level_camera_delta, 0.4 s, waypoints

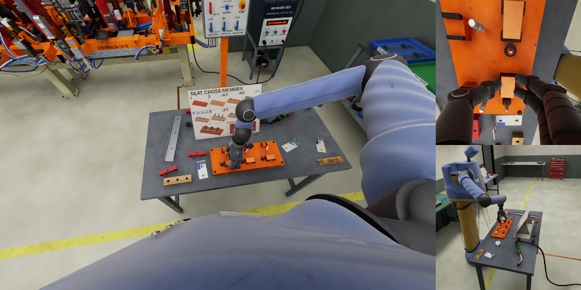R 73 790 380, -10 99 -3, 15 -1 -99, 24, tips 0 -25 176, 15 22 178, -15 22 178. Base. Head -8 58. Camera 843, 0 85 53, 100 0 0

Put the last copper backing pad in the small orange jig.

R497502499501500489485t500515494i500490497m500487496 B500500500
